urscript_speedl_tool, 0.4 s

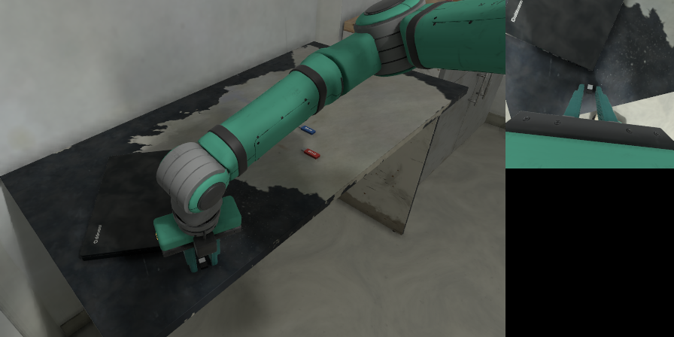R -119 572 442, -10 96 26, 93 0 38, 28. Camera 1329, -3 62 78, 100 4 0

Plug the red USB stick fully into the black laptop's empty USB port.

speedl(in_tool([0.086, 0.097, -0.083, 0.20, 0.11, -0.07]), a=5)
rq_move(160)
